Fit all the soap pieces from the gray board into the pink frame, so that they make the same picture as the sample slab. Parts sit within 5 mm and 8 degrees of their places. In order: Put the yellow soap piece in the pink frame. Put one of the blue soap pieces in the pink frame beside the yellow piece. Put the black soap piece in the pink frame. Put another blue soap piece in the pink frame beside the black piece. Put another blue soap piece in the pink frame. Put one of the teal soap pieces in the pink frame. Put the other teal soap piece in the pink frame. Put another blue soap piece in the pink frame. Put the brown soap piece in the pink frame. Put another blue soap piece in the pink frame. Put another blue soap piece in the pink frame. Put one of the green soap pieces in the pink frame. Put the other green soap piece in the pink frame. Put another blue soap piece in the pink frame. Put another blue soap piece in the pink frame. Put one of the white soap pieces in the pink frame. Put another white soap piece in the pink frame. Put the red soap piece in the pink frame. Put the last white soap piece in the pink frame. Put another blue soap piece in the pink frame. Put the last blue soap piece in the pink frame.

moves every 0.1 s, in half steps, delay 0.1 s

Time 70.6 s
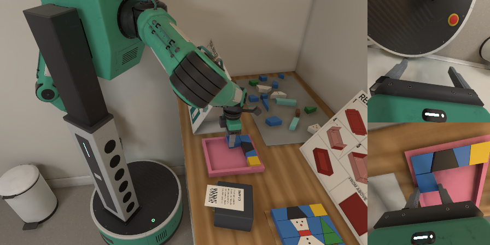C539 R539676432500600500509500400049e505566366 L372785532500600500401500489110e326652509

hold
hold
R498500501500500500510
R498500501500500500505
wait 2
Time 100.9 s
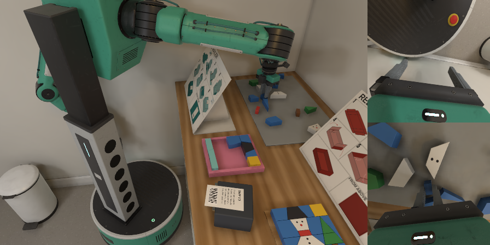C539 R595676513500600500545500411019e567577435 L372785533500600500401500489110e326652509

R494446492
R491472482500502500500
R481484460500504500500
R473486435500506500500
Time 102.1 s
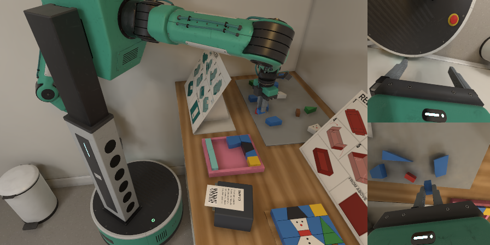C539 R577666463500600500532500405019e543558391 L372785533500600500401500489110e326652509

R443498383500510500500e421456433
R438496388500510500500e422452442
R433496391500510500500e422450451
R427498392498510501500e420452456
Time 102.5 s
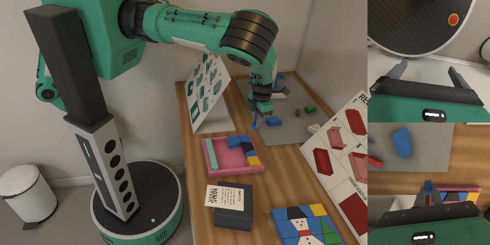C539 R564666438500600500524500403019e526547378 L372785532500600500401500489110e326652509

R422498399500512500500e416456461
R417498404500512500500e417456467
R410498407498510501500e418456473
R408498413498510501500e422458480
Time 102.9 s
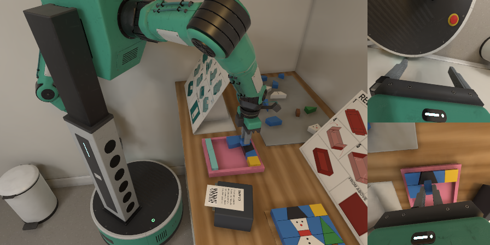C539 R547666416500600500516500401019e508538371 L372785532500600500401500489110e326652509

R420498429500510500500e442460492
R433498447500508500500e477456508
R454502465e509464518
R471508479499504503500e522478516
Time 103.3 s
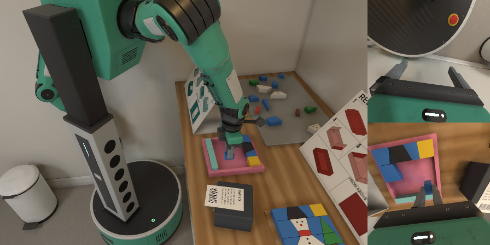C539 R532667403501600500510500400019e500531370 L372785532500600500401500489110e326652509

R484512491e517496507
R494512497e506508499
R497506499e501508497
Re499502498
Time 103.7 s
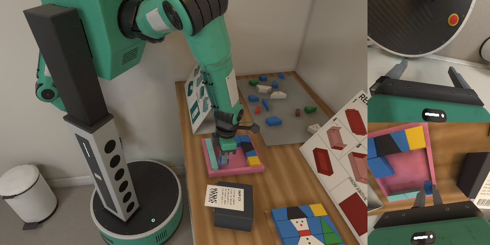C539 R528669399499600500508500400019e503529372 L372785532500600500401500489110e326653509

hold
hold
hold
hold
hold
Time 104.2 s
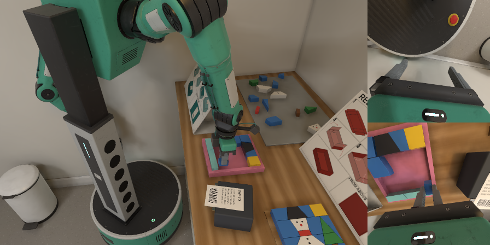C539 R528669399499600500508500400019e503529372 L372785532500600500401500489110e326652509

R499500503
R500500504
hold
hold
hold
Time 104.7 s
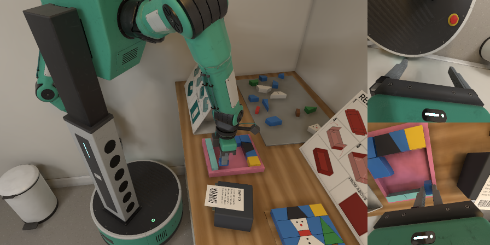C539 R529670400499600500508500400019e503530372 L372785532500600500401500489110e326652509

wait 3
R498500501
R496502502
R496506502
R498508501
R498514501
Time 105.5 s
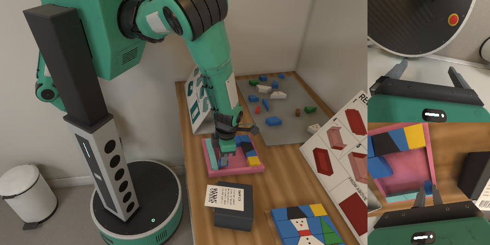C539 R528671399499600500508500400019e504531371 L372785532500600500401500489110e326652509

R499520503
R496522502
R496522500
R496514500
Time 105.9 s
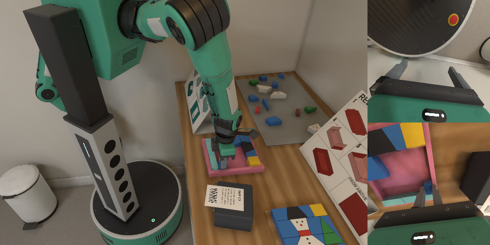C539 R528676399499600500508500400019e505536370 L372785532500600500401500489110e326652509

R496504500
hold
R498498501
hold
hold
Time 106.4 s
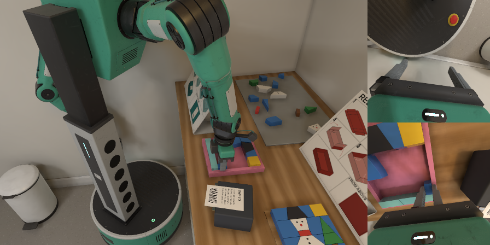C539 R528677399499600500508500400019e504537370 L372785532500600500401500489110e326652509

hold
R499498503501500497510
R499498503501500497505
R498498501500500500500
hold
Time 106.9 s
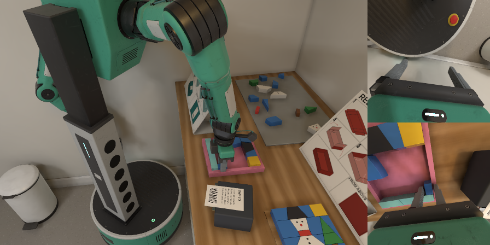C539 R528677399500600500508500400024e504537369 L372785532500600500401500489110e326652509

hold
hold
hold
R499480503
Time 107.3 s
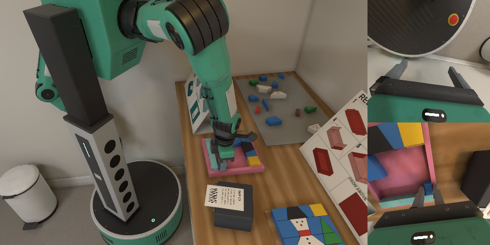C539 R528677399500600500508500400024e504537369 L372785532500600500401500489110e326652509

R500464504
R503466510500504500500
R509476518500510500500
R524484537500520500500
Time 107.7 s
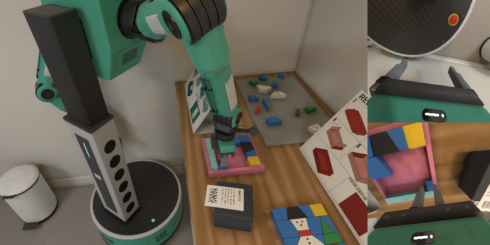C539 R528671400500600500506500400024e503532371 L372785532500600500401500489110e326652509

R542488557500530500500
R564494579500544500500
R583498592499554498500
R594498597497558499500
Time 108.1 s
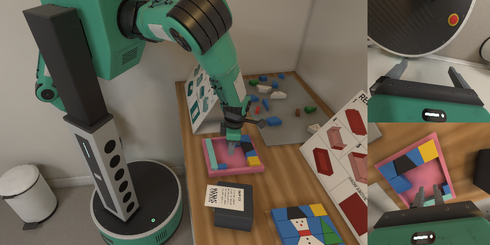C539 R539669414500600501479500402024e506537370 L372785532500600500401500489110e326652509

R599498593500560500500
R602498586500560500500e578558531
R604498581499558498500e576556537
R606498580499558498500e579550546
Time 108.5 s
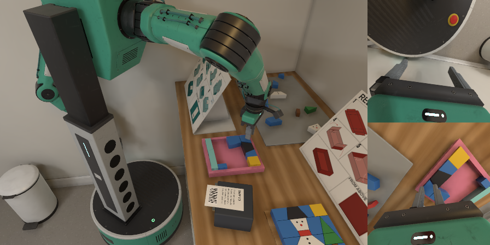C539 R564669435499600500435500424024e525553376 L372785532500600500401500489110e326652509

R609498578499560498500e582542556
R610498575499560498500e578536563
R611498573499558498500
R608498572499558498500
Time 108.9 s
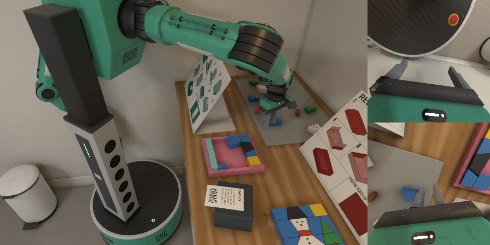C539 R588669451499600500408499460024e543562390 L372785532500600500401500489110e326653509

R611496573501558497500
R611498573501558497500
R605498571499558498500
R590496563499550498500
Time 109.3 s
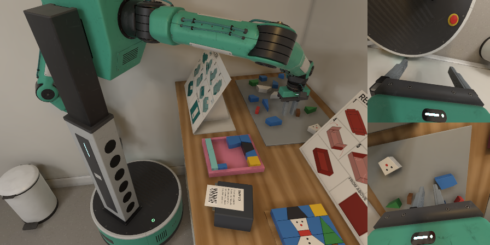C539 R613669467499600500400499504024e557567409 L372785533500600500401500489110e326652509

R569498549499538498500
R546502532499526498500e528508557
R526506520501516497500
R513510511501508497500
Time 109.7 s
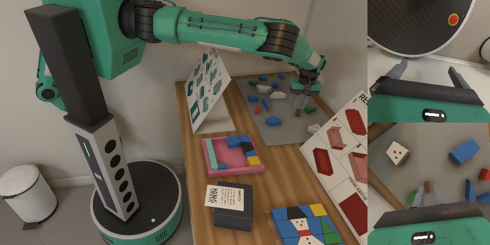C539 R624669475499600500403499524024e563569420 L372785533500600500401500489110e326652509

R504512503500504500500
R502506499
hold
hold
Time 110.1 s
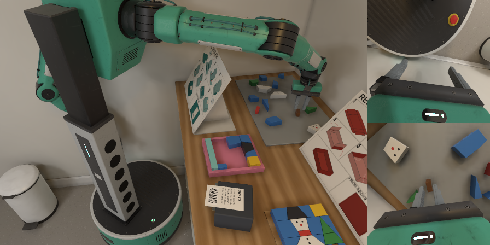C539 R625672476499600500404499527024e564570424 L372785533500600500401500489110e326652509

hold
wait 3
R495496498
hold
hold
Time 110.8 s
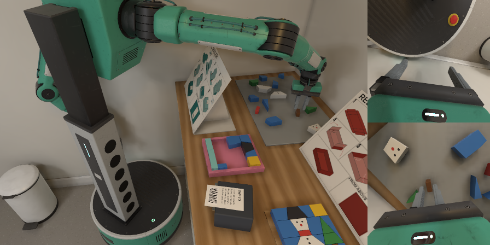C539 R625672476499600500404499527024e564570424 L372785533500600500401500489110e326652509

hold
R497506499
R497516499
R497518499
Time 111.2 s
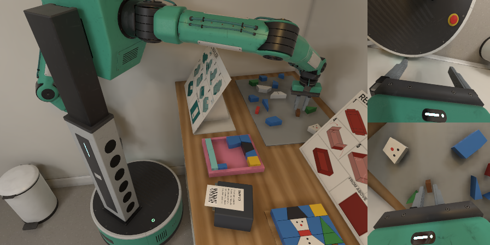C539 R625674476499600500404499527024e564570424 L372785533500600500401500489110e326652509

R496514500
R496506500
R497500499
hold
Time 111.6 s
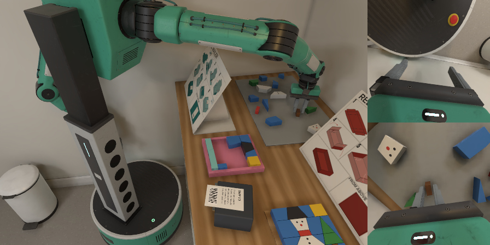C539 R625676476499600500404499527024e565571425 L372785533500600500401500489110e326652509

hold
hold
R497496499499500498486
hold
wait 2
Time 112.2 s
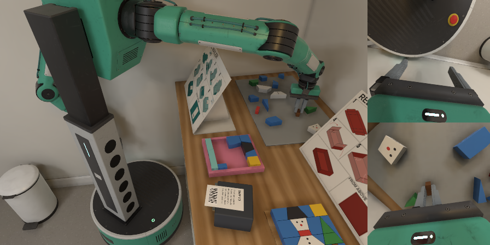C539 R625676476500600500404500527015e565571425 L372785533500600500401500489110e326652509

hold
R497498499500500500495
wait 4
R498466501
R497438499
R490446494502496499500
R480470488500492500500
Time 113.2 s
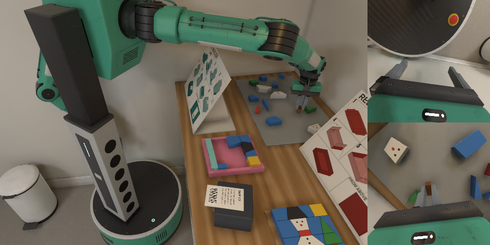C539 R625670476500600500404500527015e564569422 L372785533500600500401500489110e326652509

R464484474500480500500
R444488459501468502500
R422490437501456502500
R404494426500446500500
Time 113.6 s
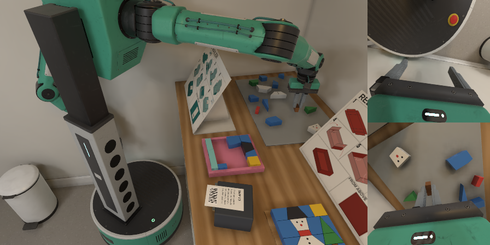C539 R618666471500600500401500513015e559567412 L372785533500600499401500489110e326652509

R397498421500442500500
R396498419501442502500e428482411
R398498418501440502500e425484418
R396498419499440503500e418480421
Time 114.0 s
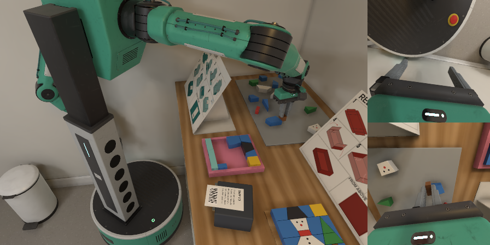C539 R594665452500600500406501465015e541562388 L372785533500600500401500489110e325652509

R397498421499442503500
R399500420500442500500
R400498422500442500500e416462447
R396498424501442502500e411462452
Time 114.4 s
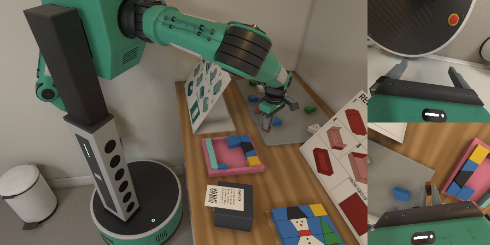C539 R572665434501600500430500428015e522554375 L372785533500600500401500489110e326652509

R396498424501442502500e410456459
R396498424500440500500e417450472
R395498426498440501500e421446479
R396498431499442503500e427442486
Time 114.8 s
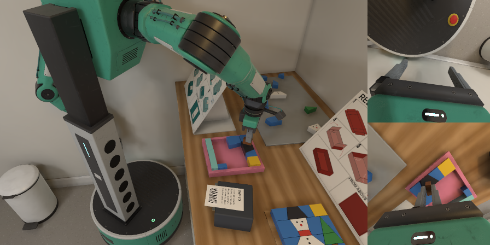C539 R553665419501600500463500407015e508547369 L372785532500600500401500489110e326652509

R410498441501450502500e463432506
R428500454500460500500e503426523
R451502472500474500500e523446526
R469506485501484502500e517476516
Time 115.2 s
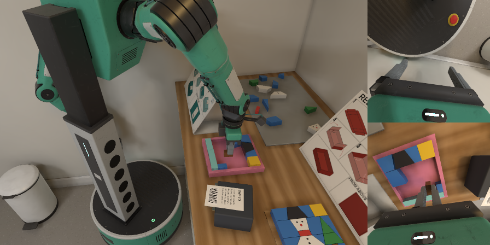C539 R532666405501600500502500400015e501530370 L372785532500600500401500489110e326652509

R482510491499492503500e509498504
R491512496498496501500e505510497
R496508500e503508496
Re502502499
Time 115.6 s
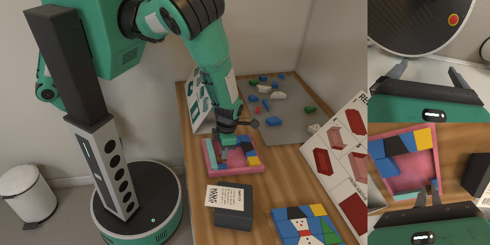C539 R529668403499600500508500400015e502531371 L372785532500600500401500489110e326652509

hold
hold
hold
hold
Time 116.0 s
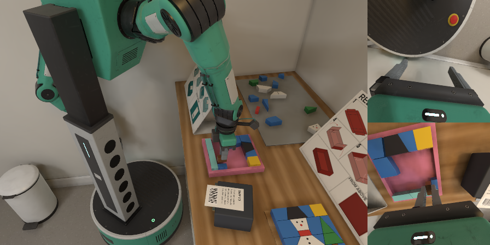C539 R529668404499600500508500400015e502531371 L372785532500600500401500489110e326652509

hold
hold
R501500502
hold
R499498503
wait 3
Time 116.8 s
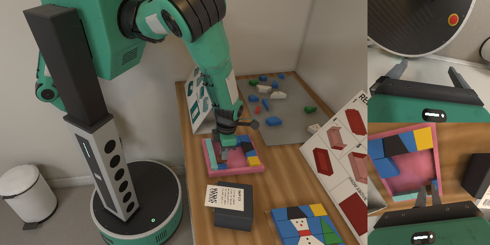C539 R529669404499600500508500400015e502531371 L372785532500600500401500489110e326652509

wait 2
R497502504
R497504504
R497506504
R499508503
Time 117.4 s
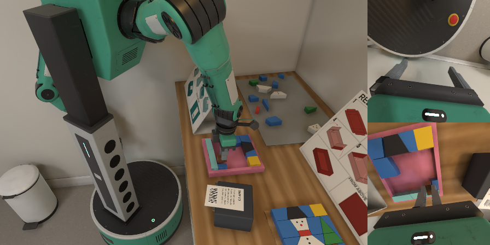C539 R529670404499600500508500400015e503532370 L372785532500600500401500489110e326652509

R498516501
R498520501
R498518501
R496514500
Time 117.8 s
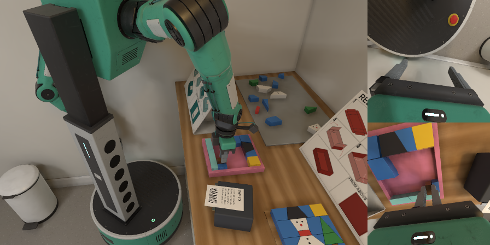C539 R529674404499600500508500400015e504536370 L372785532500600500401500489110e326652509

R496508500
R496504500
hold
hold
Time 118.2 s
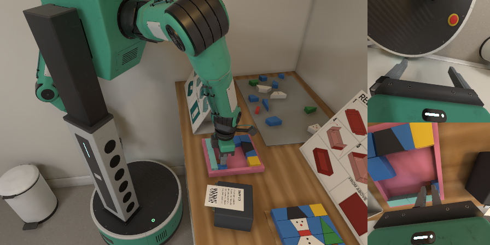C539 R528675404499600500508500400015e504538369 L372785532500600500401500489110e326652509

hold
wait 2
R498498501502500499510
R498498501502500499506
hold
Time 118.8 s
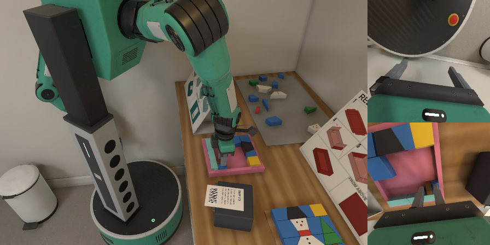C539 R528675404500600501508501400025e504537369 L372785532500600500401500489110e326652509

hold
hold
R499498503
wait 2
R499486503498500501522
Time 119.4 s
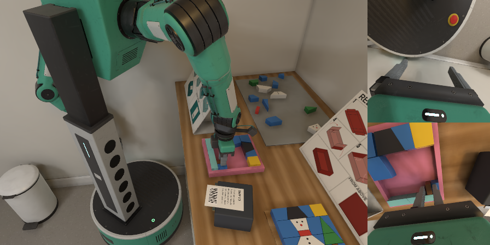C539 R528675404500600501508501400021e504537369 L372785532500600500401500489110e326652509

R499474503
R504470507499502498500
R513474516501504497500
R531484529500510500500
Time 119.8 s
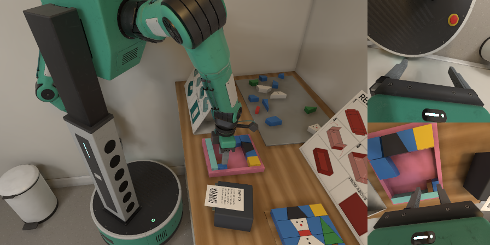C539 R530670405500600500507500400043e502533370 L372785532500600500401500489110e326652509

R552494547500516500500
R575500569500522500500
R586500586500526500500
R589498595500528500500
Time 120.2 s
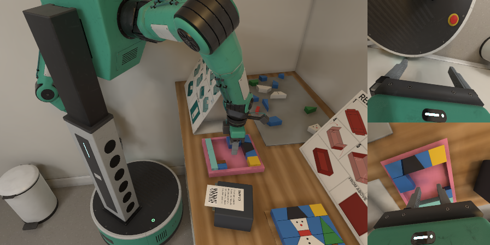C539 R545669419500600500491500400043e513540372 L372785532500600500401500489110e326652509

R585498597500530500500e573558527
R580498600499530498500e574558533
R579498603499530498500e580552544
R576498605499530498500e584546555
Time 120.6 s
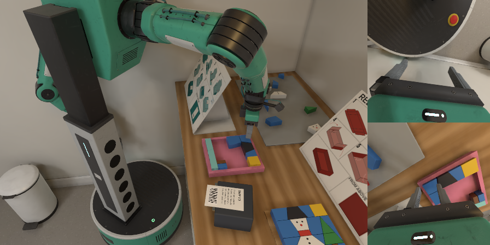C539 R563669440500600500469500405043e530552380 L372785532500600500401500489110e326652509

R571498609500528500500e579546560
R566498612500528500500e577544568
R563498611499530498500
R558498614499530498500
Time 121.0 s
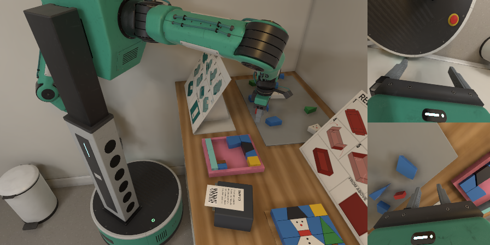C539 R578669464499600500449499414043e547562394 L372785532500600500401500489110e325653509

R555498616501528497500
R551498618501528497500
R547496618500530500500
R543496620500530500500e551526604
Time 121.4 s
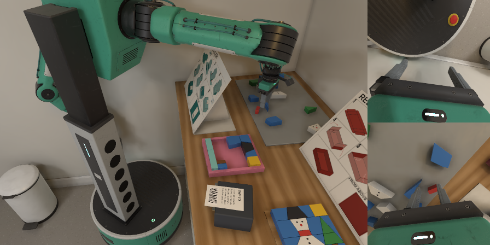C539 R590669490499600500431499428043e560569414 L372785533500600500401500489110e325653509

R540498622501528497500e545522610
R536498624501528497500e537518609
R532498621501530497500
R532494624501530497500
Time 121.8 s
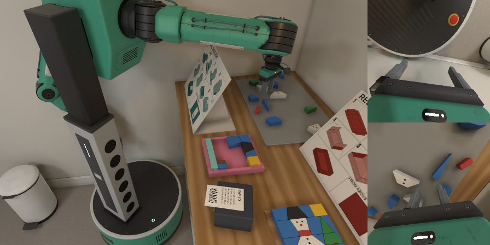C539 R598669517500600500417500445043e568573438 L372785533500600499401500489110e325653509

R527496624500528500500
R524498626500528500500
R521498620499528498500
R517496604501524497500
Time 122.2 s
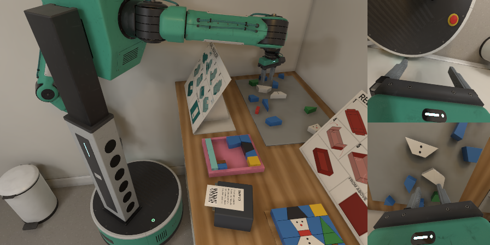C539 R604669540499600500408499462043e570577458 L372785533500600499401500489110e325653509

R512498582501520497500
R507502555501514497500
R504506534502508499500
R502510517
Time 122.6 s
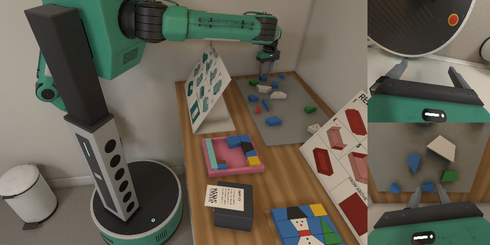C539 R606669557499600500403499475043e568582479 L372785533500600500401500489110e325653509

R499512507
R498508501499500498500
hold
hold
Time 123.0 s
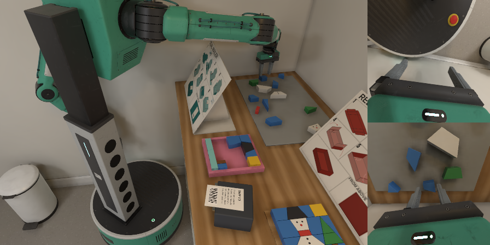C539 R607672558500600500403500475043e567583481 L372785533500600500401500489110e325653509

R497496499
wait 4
R496496497
hold
hold
hold
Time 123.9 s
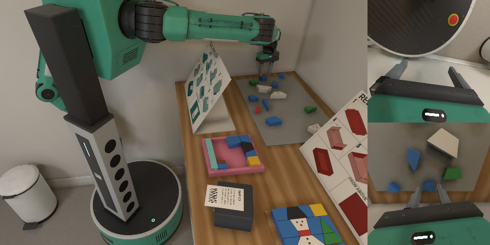C539 R607671558500600500403500475043e567583481 L372785533500600500401500489110e325653509

R496506497500502500500
R496516497e497504511
R496518497
R497512499
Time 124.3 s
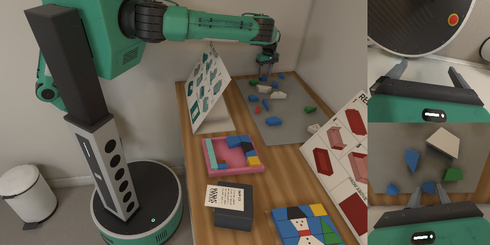C539 R607674558500600500403500476043e567583482 L372785533500600500401500489110e326652509

R496506500
hold
hold
hold
hold
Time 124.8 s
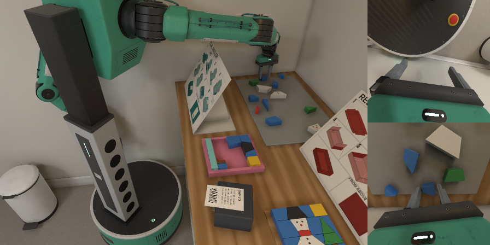C539 R606675558500600500403500476043e567584482 L372785533500600500401500489110e326652509

R497498499500500500483
hold
hold
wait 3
R497466499502500499504
